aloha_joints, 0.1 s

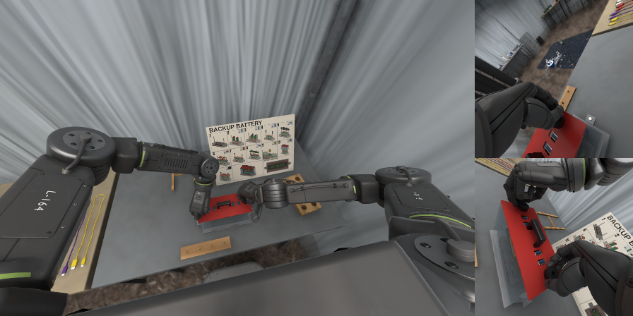R joints 46 51 -91 124 16 -54 57, 373 -93 141, -1 0 -100, 82 57 -1, 15, tips 9 25 104, 21 52 105, 4 54 105, -8 36 47, -18 35 43. L joints 84 11 -127 86 114 -78 -141, 366 82 141, 0 -1 -100, 89 -45 0, 0, tips 25 -43 98, 20 -50 105, 5 -51 105, -8 -36 47, -18 -35 43. Torso joints 871. Base. Camera 126 -13 754, 60 -12 -79, -19 -98 0
[1.463, 0.189, -2.212, 1.500, 1.995, -1.362, -2.464, 0.00, 0.025, -0.043, 0.098, 0.020, -0.050, 0.105, 0.005, -0.051, 0.105, -0.008, -0.036, 0.047, -0.018, -0.035, 0.043, 0.803, 0.889, -1.595, 2.170, 0.272, -0.937, 0.993, 0.19, 0.009, 0.025, 0.104, 0.021, 0.052, 0.105, 0.004, 0.054, 0.105, -0.008, 0.036, 0.047, -0.018, 0.035, 0.043, 0.871, 0.000, 0.000, 0.000]

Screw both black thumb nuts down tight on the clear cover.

[1.480, 0.126, -2.240, 1.491, 1.960, -1.397, -2.558, 0.09, 0.014, -0.029, 0.104, 0.020, -0.049, 0.105, 0.005, -0.050, 0.105, -0.008, -0.035, 0.050, -0.017, -0.034, 0.046, 0.729, 0.861, -1.540, 2.197, 0.170, -1.080, 1.155, 0.01, 0.018, 0.048, 0.095, 0.018, 0.042, 0.101, 0.005, 0.042, 0.100, -0.009, 0.035, 0.047, -0.018, 0.035, 0.043, 0.870, 0.000, 0.000, 0.000]
